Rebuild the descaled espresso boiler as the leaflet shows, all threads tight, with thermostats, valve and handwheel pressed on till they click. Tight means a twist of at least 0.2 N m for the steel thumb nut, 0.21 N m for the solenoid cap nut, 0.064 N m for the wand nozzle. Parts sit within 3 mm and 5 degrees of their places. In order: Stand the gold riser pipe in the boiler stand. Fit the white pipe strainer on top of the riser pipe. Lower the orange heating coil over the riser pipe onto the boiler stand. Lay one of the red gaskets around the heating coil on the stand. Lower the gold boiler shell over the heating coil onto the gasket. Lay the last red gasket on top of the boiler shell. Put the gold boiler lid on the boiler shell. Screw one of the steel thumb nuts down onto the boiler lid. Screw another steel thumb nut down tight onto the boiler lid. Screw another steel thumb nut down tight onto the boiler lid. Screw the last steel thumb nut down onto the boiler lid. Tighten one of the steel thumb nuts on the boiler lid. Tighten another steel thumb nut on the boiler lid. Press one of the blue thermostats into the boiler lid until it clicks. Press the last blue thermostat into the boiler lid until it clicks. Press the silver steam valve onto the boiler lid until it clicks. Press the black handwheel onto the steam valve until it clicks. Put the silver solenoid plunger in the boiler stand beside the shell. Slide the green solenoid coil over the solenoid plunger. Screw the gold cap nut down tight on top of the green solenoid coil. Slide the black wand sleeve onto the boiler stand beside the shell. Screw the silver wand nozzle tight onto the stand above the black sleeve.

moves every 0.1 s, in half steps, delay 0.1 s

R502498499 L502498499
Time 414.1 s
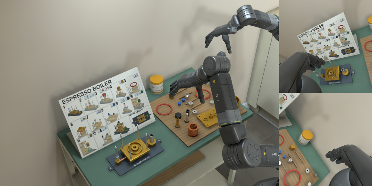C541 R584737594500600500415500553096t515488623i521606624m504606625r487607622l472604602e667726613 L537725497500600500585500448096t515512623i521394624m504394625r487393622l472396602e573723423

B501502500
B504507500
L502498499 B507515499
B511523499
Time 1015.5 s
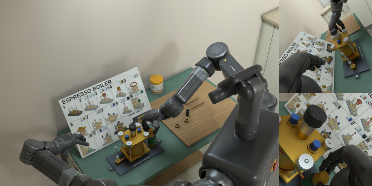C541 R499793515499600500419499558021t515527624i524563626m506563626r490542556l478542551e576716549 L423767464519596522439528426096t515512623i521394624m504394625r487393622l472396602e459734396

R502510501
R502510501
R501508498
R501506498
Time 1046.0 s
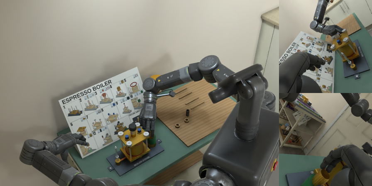C541 R499797516494591459486459410033t514523624i524570625m506571625r490540566l478539559e569730545 L423767464519596522439528426096t515512623i521394624m504394625r487393622l472396602e459733396

Ri500495500m500495500
R503498499502502501500t500501500i500497500m500494500
R503498499502504501500i500500499m500494500
R503498499500510500500t500504499i500497499m500499499
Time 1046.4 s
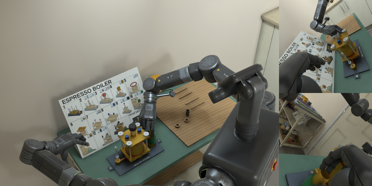C541 R499797516493591460486459410027t515525625i524567626m506566626r490540566l478539560e569730545 L423767464519596522439528426096t515512623i521394624m504394625r487393622l472396602e459733396

R503498499500522500500t501511498i499494499m500497498r500500498l500500498
R505498499500552500500t501515496i499492498m500495497r500500497l501500497
R509496496500580500500
R510496494500594500500t502515496i499492498m500494498r500500497l501501497
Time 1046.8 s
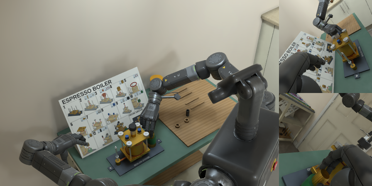C541 R499797516484592463463460416024t514528624i524566625m506565625r490540564l479539557e577729548 L422767464519596522439528426096t515512623i521394624m504394625r487393622l472396602e459733396

R508496493499596502500t503516496i498491498m500493497r500500497
R505496491499592502500t504517496i498490498m500492497l500500498
R503496490499588502500r500500497l500500498
R501496489499586502500t505517495l500500498
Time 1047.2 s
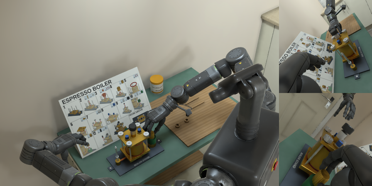C541 R499797515465592481419460457023t513528624i524566626m506565625r490540561l479540555e599726552 L423767464519596522439528426096t515512623i521394624m504394625r487393622l472396602e459733396

R500496491499582502500
R499496490500582500500i498492497r500501498l500501498
R499498490500582500500
R497498489502584501500
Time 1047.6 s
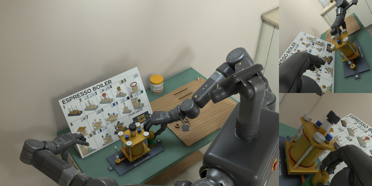C541 R499797515460592503409460509023t514527624i524565625m506564625r491541558l479541552e600727552 L423767464518596521439528426096t515512623i521394624m504394625r487393622l472396602e460733397

R495498488502584501500r499501499l500501499
R494498490502588501500
R492498491502590501500e374570447
R493496492503566499500i499491498m499494497r500501499e404548455
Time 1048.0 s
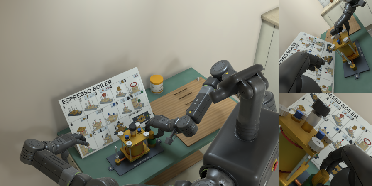C541 R500797515469592526431460560023t515527624i523566625m506564625r490542557l478542551e583739548 L423767464518596521439528426096t515512623i521394624m504394625r487393622l472396602e460733397

R497496494503532499500e452522475
hold
hold
hold
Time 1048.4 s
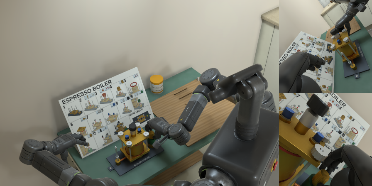C541 R500797514476592533445460573023t514528624i524566626m505565625r490543556l478542551e571745542 L423767464519596522439528426096t515512623i521394624m504394625r487393622l472396602e460733397

R498496496499498502500t503512497i499494498m500496498
R497496498499496502500t501503500i500499500m500499500
R498496499502484501500t500499500i500501500m500501500
R500498500502468501500t500499500i500502500m500501500
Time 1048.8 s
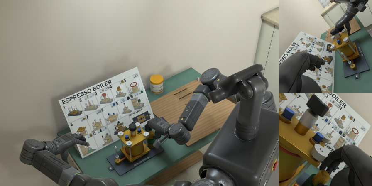C541 R499797514475592532444460572025t514526625i524566626m505565625r490543556l478542551e571745542 L423767464519596522439528426096t515512623i521394624m504394625r487393622l472396602e460733397

R503498502500444500500t501499500i500502500m500502500e572456536
R504500505500424500500t501499500i500503500m500502500
R505498507500414500500t501498500i500503500m500503500e612432538
R507498508499414502500t500499499e601438525
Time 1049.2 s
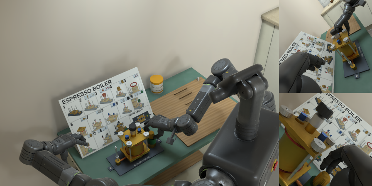C541 R499797514464591520419459543031t515523625i524569626m505568625r490543556l478542551e584738548 L423767464519596522439528426096t515512623i521394624m504394625r487393622l472396602e460733397

R505498507499414502500t499499499
R504500505500416500500i500501500
R501498505500416500500t499500500
R501496507498414499500t500501500r500498502l500499501
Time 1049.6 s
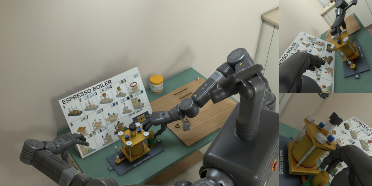C541 R499797515459591496409459490034t514522624i524571626m505570625r490543556l478542551e601727552 L423767464518596522439528426096t515512623i521394624m504394625r487393622l472396602e459733397

R501496507498414499500m501501500r500498506l500499503
R499498506498412499500r500500505l500499503
R497500505500410500500r500500503l501498506
R496498502500406500500r500500502l500499503
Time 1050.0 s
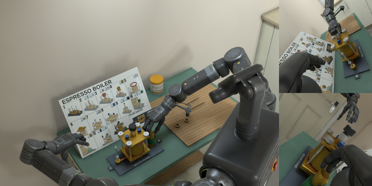C541 R499797516470591473432460439034t514522624i524571626m506571625r490541561l478541554e597726552 L423767464518596521439528426096t515512623i521394624m504394625r487393622l472396602e459733397

R493496501500400500500r500500502l500500503
R494496499498410499500r500500502l500500502
R498496496499446497500r500500502l501499502
Rr500500502l501500501
